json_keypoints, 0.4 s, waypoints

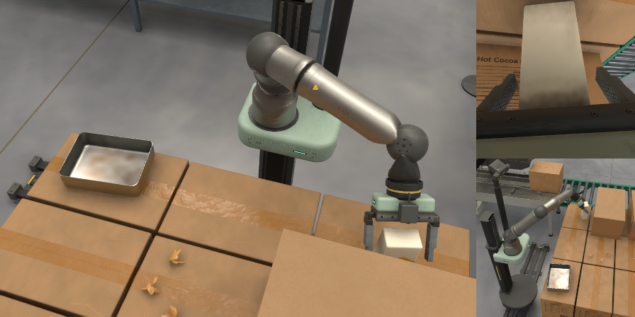R 606 392 1168, 62 18 -77, -28 96 0, 110. Camera 1160 225 2023, -62 -19 -76, -30 95 0
{"arm": {"points": [531.9, 370.6, 1259.5, 624.1, 329.6, 1167.7, 588.0, 454.5, 1167.6]}}

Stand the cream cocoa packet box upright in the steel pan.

{"arm": {"points": [532.7, 371.0, 1256.2, 624.7, 329.8, 1164.2, 588.6, 454.7, 1164.0]}}
